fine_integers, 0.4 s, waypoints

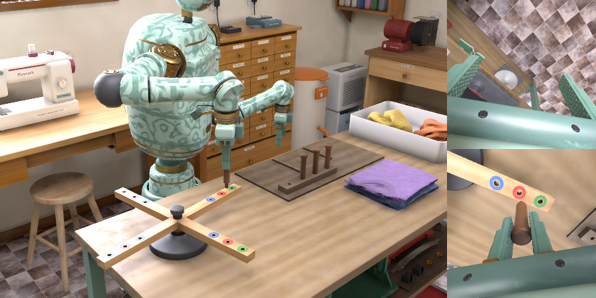R 347 -468 975, 0 0 -100, -17 99 0, 22. L 377 339 735, 0 0 -100, 0 100 0, 110. Base. Camera 665 -1674 1552, -24 89 -40, 97 26 0
34693,-46843,97460,-2641,31274,-35,2224,37673,33900,73519,7,-31415,9,11000,0,0,0

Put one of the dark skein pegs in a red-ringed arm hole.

34454,-47127,97231,-2630,31290,-62,115,37704,33911,73493,6,-31413,3,11000,-2,2,-5
